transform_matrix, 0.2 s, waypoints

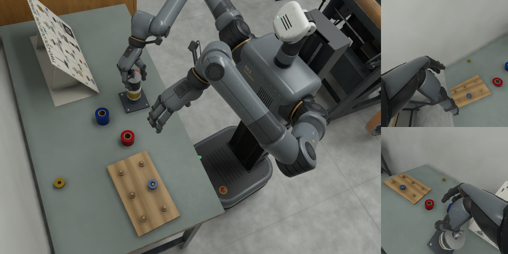R 483 -280 1001, -8 38 -92, 99 12 -4, 35, tips 17 12 124, 27 82 125, 6 44 75, -13 41 66. L 534 12 1236, 0 0 -100, -100 0 0, 96, tips 17 13 122, 29 -106 123, 6 -107 125, -18 -107 121. Base. Camera 870 414 2058, -38 -35 -86, -82 55 14
right matrix: -0.091 0.992 -0.084 0.483 0.918 0.116 0.380 -0.280 0.387 -0.042 -0.921 1.001; gripper: 0.035; thumb: 0.017 0.012 0.124; index: 0.027 0.082 0.125; middle: 0.006 0.044 0.075; ring: -0.013 0.041 0.066
left matrix: 0.001 -1.000 0.001 0.534 -1.000 -0.001 0.000 0.012 0.000 -0.001 -1.000 1.236; gripper: 0.096; thumb: 0.017 0.013 0.122; index: 0.029 -0.106 0.123; middle: 0.006 -0.107 0.125; ring: -0.018 -0.107 0.121
base: 0.000 0.000 0.000

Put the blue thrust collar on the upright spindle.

right matrix: -0.099 0.992 -0.073 0.499 0.926 0.118 0.358 -0.231 0.364 -0.033 -0.931 0.977; gripper: 0.036; thumb: 0.017 0.010 0.124; middle: 0.006 0.043 0.075
left matrix: 0.000 -1.000 0.000 0.534 -1.000 0.000 0.000 0.012 0.000 0.000 -1.000 1.235
